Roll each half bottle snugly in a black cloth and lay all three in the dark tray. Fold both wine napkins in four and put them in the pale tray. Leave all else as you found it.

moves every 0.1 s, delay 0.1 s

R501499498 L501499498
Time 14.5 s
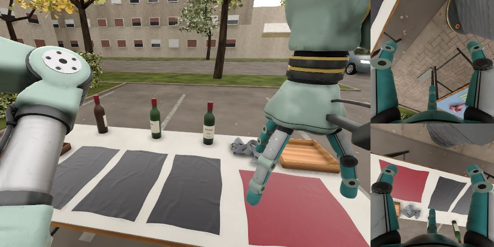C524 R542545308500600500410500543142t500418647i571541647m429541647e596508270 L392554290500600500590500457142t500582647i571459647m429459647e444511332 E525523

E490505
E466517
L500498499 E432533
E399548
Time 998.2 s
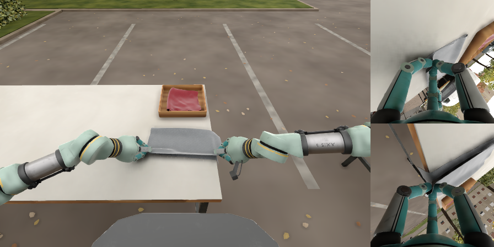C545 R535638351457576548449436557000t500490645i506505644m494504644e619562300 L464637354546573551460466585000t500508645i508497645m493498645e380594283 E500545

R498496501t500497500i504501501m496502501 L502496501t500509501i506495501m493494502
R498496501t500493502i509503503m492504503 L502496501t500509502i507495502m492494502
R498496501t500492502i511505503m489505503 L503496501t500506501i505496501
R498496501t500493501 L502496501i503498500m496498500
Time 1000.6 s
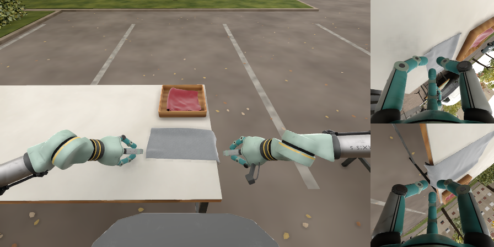C545 R544626343457576548449435557022t500481647i517510647m484510647e630553288 L455625345546573551460466585022t500519647i516490647m483491646e370584274 E500545

R506471493 L494471493
R505477494 L496476494
R503483496 L497483495
R502490497 L499490497
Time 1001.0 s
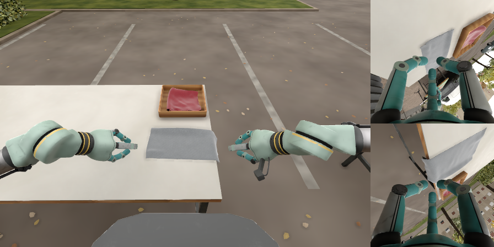C545 R546616341457576548449435557022t500481647i517510647m484510647e632547285 L453616343546573551460466585022t500519647i516490647m483491646e368579274 E500545

hold
hold
hold
hold
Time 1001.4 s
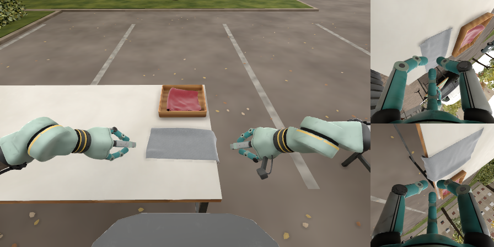C545 R546615340457577548449436557022t500481647i517510647m484510647e632547284 L453614342546573551460466585022t500519647i516490647m483491646e368579274 E500545

B500499501
B500496504
R500499499 B499491508
B499486513
B498481518
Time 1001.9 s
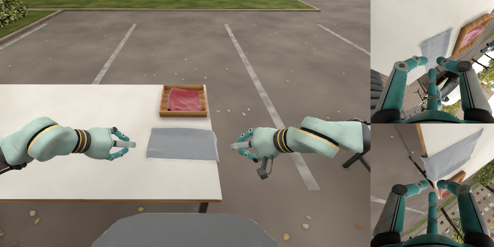C545 R547615340457577548449436557022t500481647i517510647m484510647e634547285 L453615342546573550460466585022t500519647i516490647m483491646e369579273 E500545

B498477523
B498472527
B498467531
B497462536
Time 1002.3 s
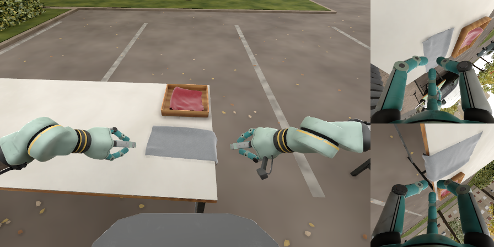C545 R547615340457577548449436557022t500481647i517510647m484510647e634547286 L453614342546573551460466585022t500519647i516490647m483491646e370579272 E500545

B497458540
B497454544
B497451548
B497447551
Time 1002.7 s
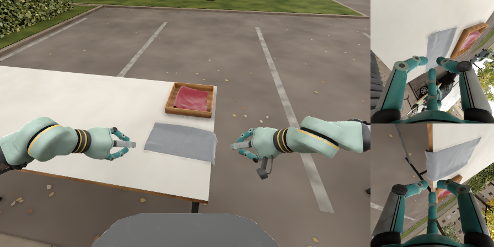C545 R547615340457577548449436557022t500481647i517510647m484510647e634547287 L453614342546573551460466585022t500519647i516490647m483491646e370579271 E500545

B497443554
B497440557
B497438560
B497435563
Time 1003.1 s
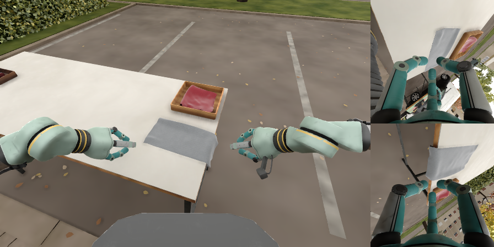C545 R547615340457577548449436557022t500481647i517510647m484510647e635547287 L453614342546573551460466585022t500519647i516490647m483491646e371579271 E500545

B497432565
B498430567
B498429568
B497428569
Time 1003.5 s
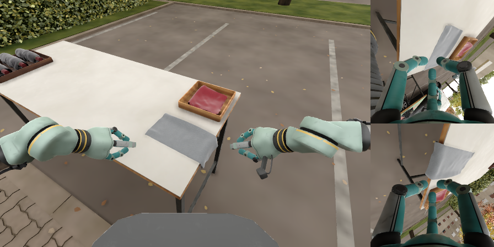C545 R546615341457576548449436557022t500481647i517510647m484510647e635547288 L453614343546573551460466585022t500519647i516490647m483491646e371579271 E500545

B497426570
B497425571
B497426572
B498426572
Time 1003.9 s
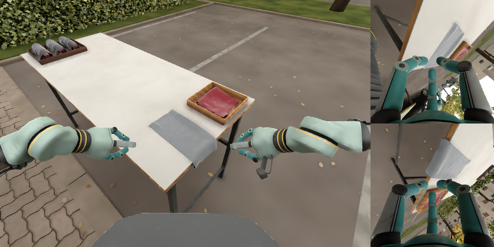C545 R546615341457576548449436557022t500481647i517510647m484510647e635547288 L453614343546573551460466585022t500519647i516490647m483491646e371579270 E500545

B498426571
B497426570
B497428569
B497429568
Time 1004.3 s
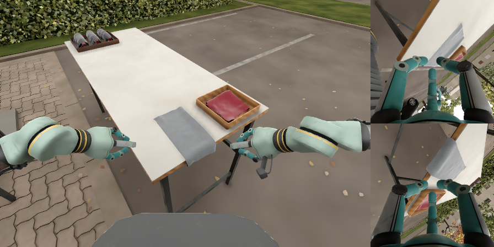C545 R546615341457577548449436557022t500481647i517510647m484510647e634547288 L453614343546573550460466585022t500519647i516490647m483491646e370579270 E500545

B497430567
B497432565
B498435563
B498438560
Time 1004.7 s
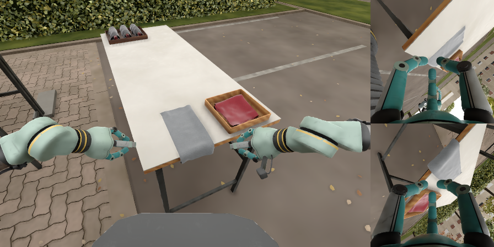C545 R546615341457576548449436557022t500481647i517510647m484510647e634547288 L453614343546573551460466585022t500519647i516490647m483491646e370579271 E500545

B497441557
B497444554
B497447551
B497450547
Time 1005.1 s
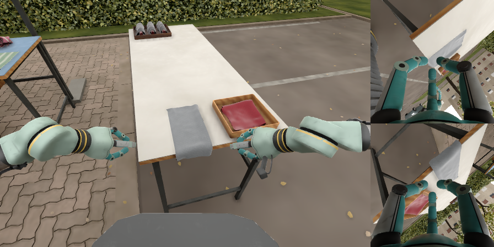C545 R546615340457576548449436557022t500481647i517510647m484510647e634547287 L453614342546573551460466585022t500519647i516490647m483491646e369579271 E500545

B497454543
B497459540
B498463536
B498467531
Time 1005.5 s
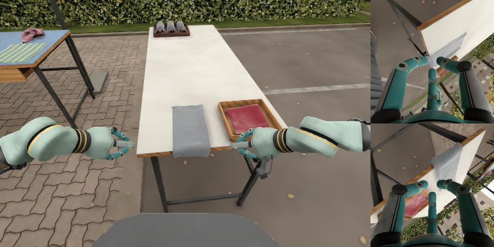C545 R546615340457576548449435557022t500481647i517510647m484510647e633547286 L453614342546573551460466585022t500519647i516490647m483491646e368579272 E500545

B498472527
B498477523
B498482518
B499487513
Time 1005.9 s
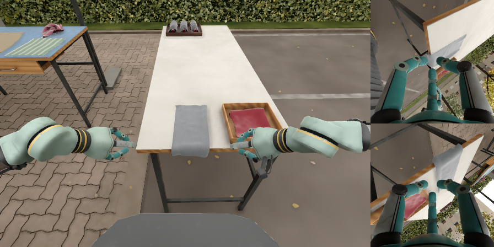C545 R546615340457576548449436557022t500481647i517510647m484510647e632547285 L453614342546573551460466585022t500519647i516490647m483491646e368579273 E500545

B499491508
hold
hold
hold
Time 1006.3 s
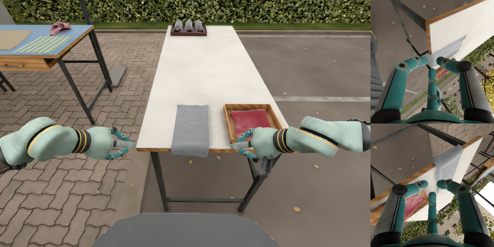C545 R546615340457576548449435557022t500481647i517510647m484510647e632547284 L453614342546573551460466585022t500519647i516490647m483491646e367579274 E500545

hold
R500502499e499504501 L500502499e501504501
R501510499e499511501 L501509499e501511501
R501519499e499519502 L501519499e501519501
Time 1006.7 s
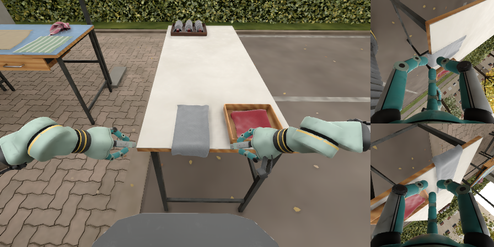C545 R546615340457577548449436557022t500481647i517510647m484510647e633548284 L453615342546573551460466585022t500519647i516490647m483491646e368580274 E500545

R500526499e499525502 L500526499e501526500
R499527499e499526502 L500527499e501527500
R499524499e499525502 L500524499e501525501
R500521499e499523501 L500521499e501523502
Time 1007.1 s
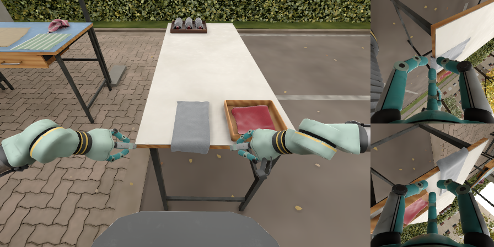C545 R546617340457577548449436557022t500481647i517510647m484510647e632549285 L453616342546573550460466585022t500519647i516490647m483491646e368581273 E500545

R500521499e499523501 L500521499e501524502
R500523498e499524501 L500522499e501525501
R500522498e499523501 L500521499e501524501
R500521499e499522501 L500521499e501523501
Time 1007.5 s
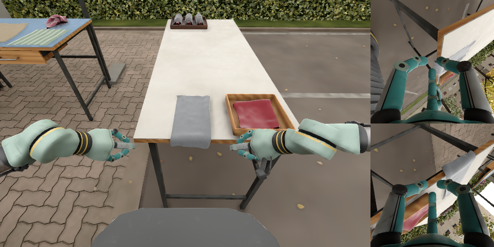C545 R546617340457576548449436557022t500481647i517510647m484510647e632549285 L453616342546573550460466585022t500519647i516490647m483491646e368581273 E500545

R500517499e499520501 L500517499e500521502
R500510499e500514500 L500510499e500516503
hold
hold
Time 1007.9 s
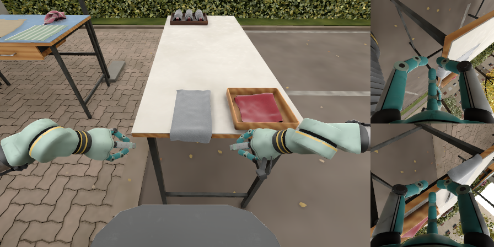C545 R546615340457577548449436557022t500481647i517510647m484510647e632547284 L453614342546573551460466585022t500519647i516490647m483491646e368579274 E500545

L500499499
hold
hold
R498500500501500501500t500498500i501501500m499500500 L503500499501500499500t500502500i501499500m499499500
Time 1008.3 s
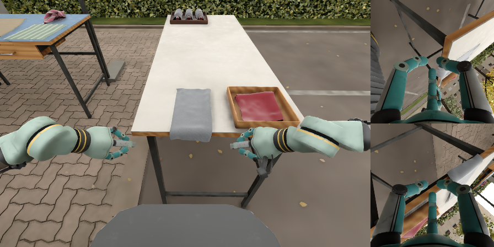C545 R546614340457576548449436557022t500481647i517510647m484510647e632546284 L453614342546573551460466585022t500519647i516490647m483491646e368579274 E500545

R495499500502500502500t500490500i508505500m491505500 L507499499502500498500t500510500i508495500m492495500
R492499500504499503500t500482500i515509500m484509500 L512499499503500497500t500518500i516491500m485491500
R489498501505499505500t500476500i521512500m478512500 L515499499505500496500t500524500i521488500m479488500
R486498502506499506500t500474500i524513500m476513500 L520499500506500495500t500519500i518490500m483490500
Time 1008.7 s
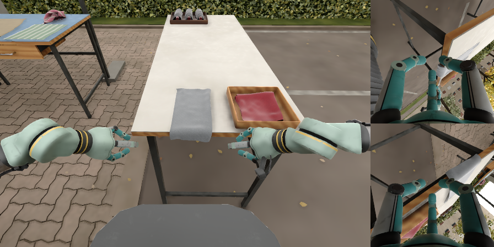C545 R544614341455574550450433555045t500468647i526515647m474515647e632549285 L456614342548571552459465584045t500532647i526485647m474485647e369581274 E500545

R483498502507499508500 L523499500507501494500
R482498502508499508500 L525500501508501493500m495497500
R482499503508499508500e499527501 L525500502508500493500i502499500
R482499503508498508500m499501500e499540496 L524500503508500493500
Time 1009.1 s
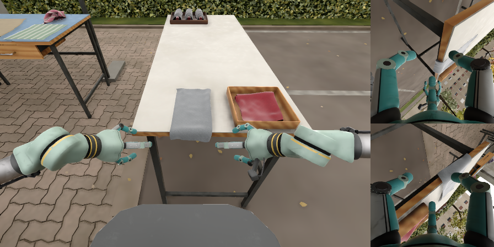C545 R538614342448565555456424548090t500447647i546526647m454526647e632556286 L464614343553562558457461581076t500546647i540477647m461477647e373589275 E500545

R483500504508498508500e498555490 L523499503507500493500
R485500504508499508500e497563484 L522500503507500493500
R486500505509499508500e493564482 L523500503508501493500e519532497
R486500505509499508500e489563481 L524499504508501493500e530550489
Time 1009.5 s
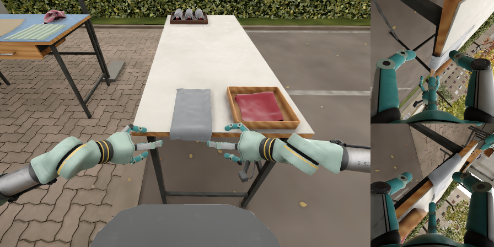C545 R531614344441554560463416539091t500446647i547526647m453527647e630577281 L473614345558552563453458578077t500547647i540477647m460477647e378598276 E500545

R486501505509499508500e486560480 L524500504508501493500e544567480
R486502505509499508500e482556481 L522502505508500493500e553569474
R486503506509499509500e481551482 L521504506508499493500e553560474
R486505507509499509500e480545483 L521506507508499492500e546544479
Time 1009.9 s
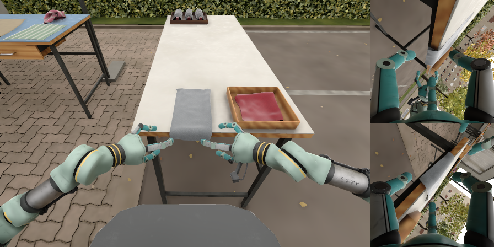C545 R526614346435541564471409529091t500446647i547526647m453527647e625597274 L481614347563540566451454574077t500547647i540477647m460477647e395620268 E500545

R486507507509499509500e479539485 L522506508509499492500e537531484
R487508507508499508500e481531488 L520507508508500493500e528521489
R489507506507500507500e484524491 L517506508507500494500
R492505505505500505500e487518494 L513505506505500495500
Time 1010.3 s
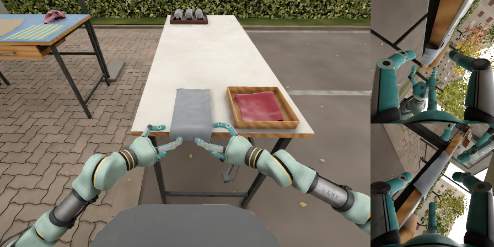C545 R521617350430527566481404519091t500446647i547526647m453527647e618609269 L489617350566527570446452569077t500547647i540477647m460477647e406630263 E500545

R494504503504500504500e490512496 L510503504504500496500e516509495
R496502502e494507498 L506501502e512507496
R498501500
hold
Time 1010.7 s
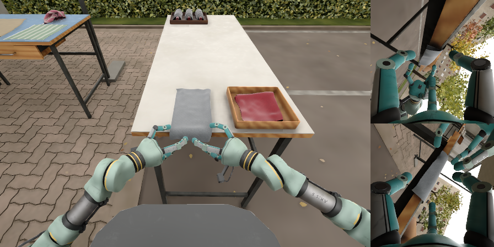C545 R519618351429521567485402515091t500446647i547526647m453527647e616612268 L493618352567521571444451567077t500547647i540477647m460477647e410632261 E500545

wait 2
L500499499
R499498501 L501499501
R498497503501499500500 L502498503
R498497505 L502498504
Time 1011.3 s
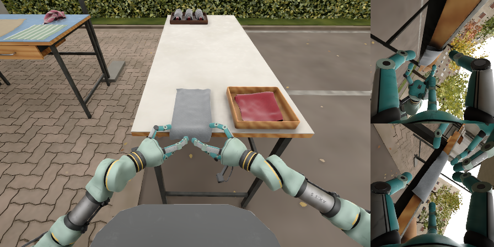C545 R519618352429521567485402514091t500446647i547526647m453527647e616612269 L493618353567521571444451567077t500547647i540477647m460477647e411632262 E500545

R498497505 L502498505501500500500
R499497506 L502498505
R499497506 L501498505
R500498506 L500498505
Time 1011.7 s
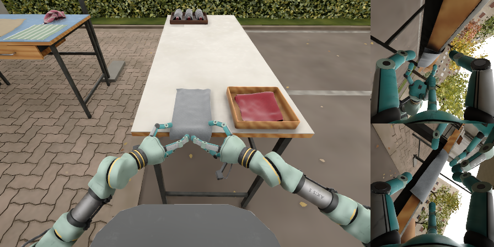C545 R518617354429520567485402514091t500446647i547526647m453527647e615611271 L494618355567521571444451567077t500547647i540477647m460477647e412632263 E500545

R500498506 L499498506
R500498506 L500498506
R500498506 L500498505
R500498505 L500498505
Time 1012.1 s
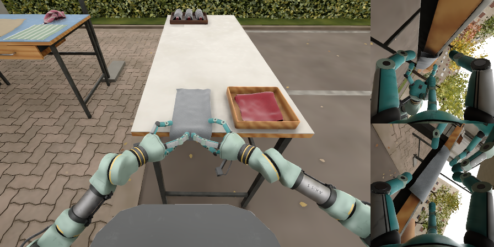C545 R519617356429521567485402514091t500446647i547526647m453527647e615610273 L494618357567521571444451567077t500547647i540477647m460477647e412632265 E500545

R500498505 L500498505
R500498506 L500498505
R500498506 L500498505
R499497506 L499498506
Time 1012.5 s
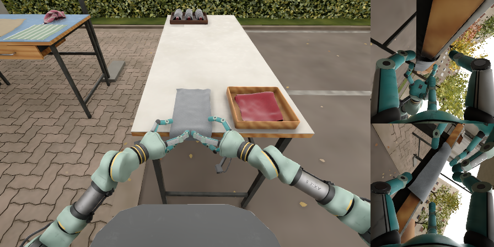C545 R519617359428520567485402514091t500446647i547526647m453527647e615609275 L494617359567521571444451567077t500547647i540477647m460477647e412631267 E500545

R499497505 L499498506
R499495504 L499497504
R500494503 L500496502
R500494501
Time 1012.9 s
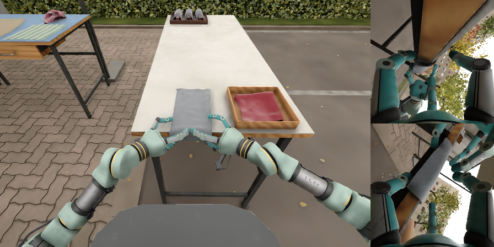C545 R519616361428520567485402514091t500446647i547526647m453527647e615608276 L494617361567521571444451567077t500547647i540477647m460477647e413631269 E500545

R500495498 L500497499
R500495496 L500497497
R500495495 L499497495
R500495494 L499496494
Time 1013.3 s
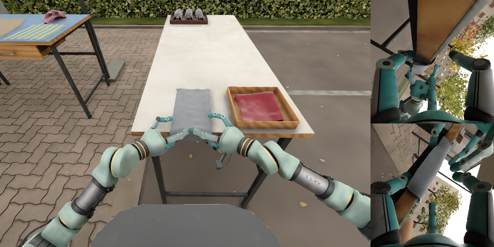C545 R519615360429521567485402514091t500446647i547526647m453527647e615608276 L494616361567520571444451567077t500547647i540477647m460477647e413631268 E500545

R499494493 L499496494
R499494494 L500495495
R499494494 L500495495
R499494495 L500495496
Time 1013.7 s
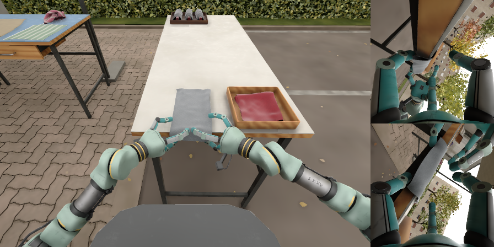C545 R519613358429521567485402514091t500446647i547526647m453527647e616608276 L494615359567521571444451567077t500547647i540477647m460477647e412631268 E500545

R500493495 L500494496
R500493496 L499493496
R500492496 L499492496
R499492496 L499492496
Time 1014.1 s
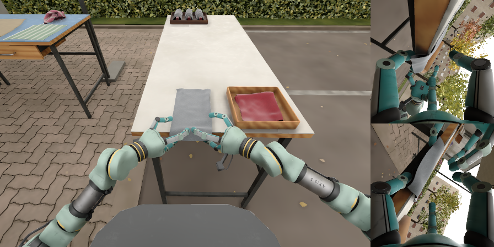C545 R519611357429521567485402514091t500446647i547526647m453527647e616607275 L494613358567521571444451567077t500547647i540477647m460477647e412631268 E500545

R499493497 L500494497
hold
hold
hold
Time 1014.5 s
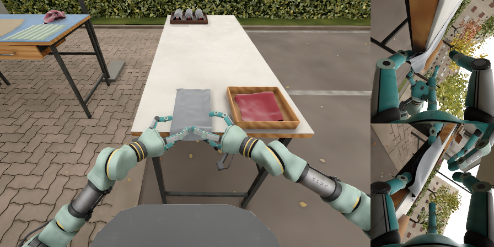C545 R519610357429521567485402514091t500446647i547526647m453527647e616607275 L494612357567521571444451567077t500547647i540477647m460477647e412631268 E500545

R500499498t500501500i499500500m501500500 Lt500499500i499501500m501501500e497497503
R500499497t500505500i494497500m506497500 L499497499t500495499i494504499m506504499
R501499496i496498500m504498500 L499497499499500500500i496502500m504502500
R501499495t500502500i498499500m502499500 L499497498t500496499i495503499m505503499
Rt500506499i493496499m507496499 Lt500499500i499500500m500500501
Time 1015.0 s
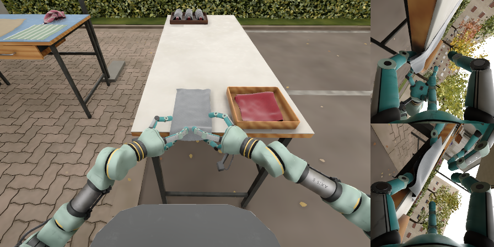C545 R519610356429521567485402514083t500450647i543525647m457525647e617607275 L494612357567521571444451567068t500542646i536479646m464479646e411630269 E500545

R500497496t500503500i497499500m503498500 L499497499t500499500i498501500m502501500
Rt500504500i495497500m505497500 Lt500495500i494504499m506504499
R500496497t500501500i499500500m501500500 Lt500496500i497502500m503502500
Rt500503500i497498500m503498500 L499498500i496502500m504502500
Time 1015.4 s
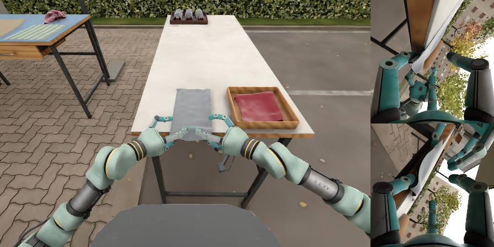C545 R519609355428521567485402514074t500454647i539522647m462522647e617607274 L493611357567521571444451567060t500539646i533481646m468481646e411630269 E500545

Rt500501500i499500500m501500500 Lt500500501i501499501m499499501
Rt500501500 Lt500500501
Rt500501500i499499500m501499500 Lt500499500i499500500m501500500
Rt500502500i497498500m503498500 Lt500497499i497502499m504502499
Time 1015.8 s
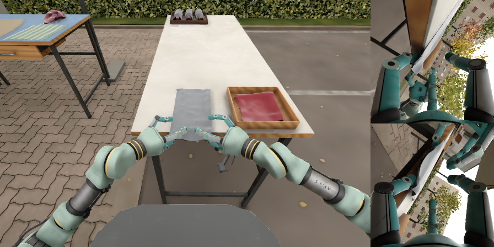C545 R519609355429521567485402514069t500457646i537521647m464521647e617607274 L493611357567521571444451567056t500537646i531482646m469482646e411630269 E500545

R500498500t500501500i499499500m501499500 Lt500498500i499501500m501501500
Rt500503500i497498500m503498500 Lt500497499i497502499m503502499
Rt500501500i499499500m501499500 Lt500500501i500500501m500500501
Rt500501500i498499500m502499500 Lt500499500i499501500m502501500
R500499500t500505499i493496498m507496498 L500499500t500495499i494503499m506504499
Rt500505500i497498500m503498500 L499500500t500495500i497502500m502502500
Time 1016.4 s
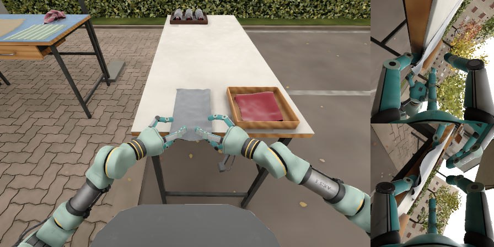C545 R519609355429521567485402514062t500459646i533519646m467519646e617607274 L493611357567521571444451567050t500534646i529484646m472484646e411630269 E500545

R500500501i498499500 Lt500497499i496502499m503502499
R500500500t500502500i497498500m503498500 L499500499t500501501i501500501m499499501
Rt500500501i500500501m500500501 Lt500500501i501500501
Rt500501500 Lt500500501
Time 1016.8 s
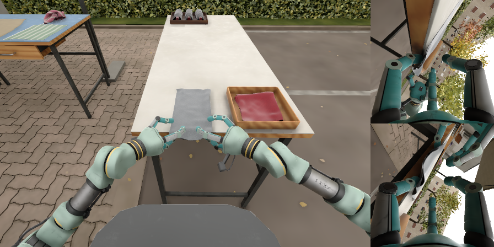C545 R519609355428521567485402514054t500463646i530517646m470517646e617607274 L493611358567521571444451567046t500532647i527485646m473485646e411630269 E500545

Ri502501500m498501500 Lt500499500
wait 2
R500500499500501500500t500503500i498499500m502499500 L500499499t500499500i498500500m501501500
Ri495497499m505497499 L500500499501500500500t500496499i494503498m506503498
R500501499i498499500m503499500 Lt500497500i497502500m503502500
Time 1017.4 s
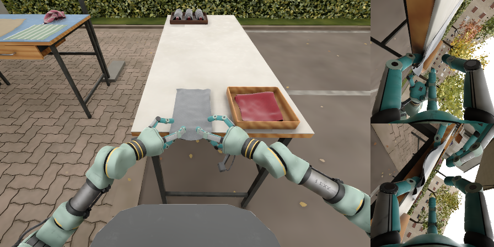C545 R520610355429521567485402514052t500466646i530517646m470517646e617607274 L493612358567521571444451567043t500530647i526485647m474485647e411630269 E500545

R500501499t500502500i498499500m503499500 L500501498t500497499i496502499m504502499
R500502499t500507498i493496498m507496498 Lt500493498i492505497m508505497
Rt500504500i497498500m504498500 L499501498t500496500i496502500m503502500
R500501498t500504501i497498501m503498501 Li498501501m502501501
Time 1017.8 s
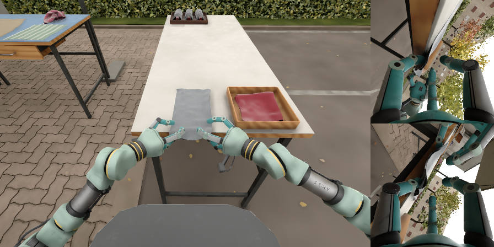C545 R520611355429521567485402514040t500471645i525514645m476514645e617608274 L493612357567521571444451567028t500523645i519489645m481489645e411630268 E500545

R500502498t500502501i498499501m502499501 L499500499t500499501i499500502m501500502
R500502498t500504501i497498501m503498501 L499500499i500500501m500500501
R500502499t500505500i496498500m504497500 Lt500497499i496503498m504502498
R500501499t500505500i496498500m504497500 L499500499t500498500i497502500m502502500
